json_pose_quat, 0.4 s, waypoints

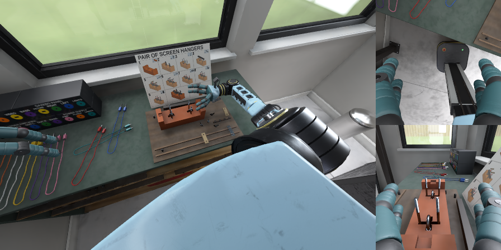R 468 -347 141, 32 95 -4, 95 -32 0, 112, tips 19 -66 132, 19 66 131, -19 66 131, -19 -66 131. L 361 198 379, 0 0 -100, 0 -100 0, 112, tips 19 66 131, 19 -66 131, -19 -66 131, -19 66 131. Base. Head -36 58. Camera 108 -41 629, 42 -31 -85, -59 -81 0
{"right": {"position": [0.468, -0.347, 0.141], "rotation": [0.403, -0.585, -0.424, -0.562], "gripper": 0.112, "thumb": [0.019, -0.066, 0.132], "index": [0.019, 0.066, 0.131], "middle": [-0.019, 0.066, 0.131], "ring": [-0.019, -0.066, 0.131]}, "left": {"position": [0.361, 0.198, 0.379], "rotation": [0.000, 1.000, 0.000, -0.001], "gripper": 0.112, "thumb": [0.019, 0.066, 0.131], "index": [0.019, -0.066, 0.131], "middle": [-0.019, -0.066, 0.131], "ring": [-0.019, 0.066, 0.131]}, "base": [0.000, 0.000, 0.000], "head": [-0.632, 1.019]}

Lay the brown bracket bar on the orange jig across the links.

{"right": {"position": [0.480, -0.341, 0.154], "rotation": [0.365, -0.642, -0.461, -0.492], "gripper": 0.082, "thumb": [0.019, -0.046, 0.131], "index": [0.019, 0.047, 0.131], "middle": [-0.019, 0.047, 0.131], "ring": [-0.019, -0.046, 0.131]}}
